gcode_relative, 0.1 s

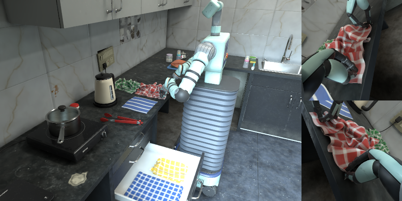R 332 -46 833, 0 0 -100, 90 44 0, 0, tips 13 36 103, 18 46 105, 4 45 104. L 325 121 830, 7 -6 -100, -76 64 -9, 0, tips 11 -40 101, 18 -44 103, 3 -46 103. Base. Camera -199 1626 1597, 34 -82 -45, -92 -40 2

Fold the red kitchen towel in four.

T2 G91 G1 X0.8 Y-0.9 Z0.3
T2 M100 (thumb) 0.0 -2.5 -1.1
T2 M100 (index) 0.3 1.5 -1.0
T2 M100 (middle) 1.0 0.5 0.0
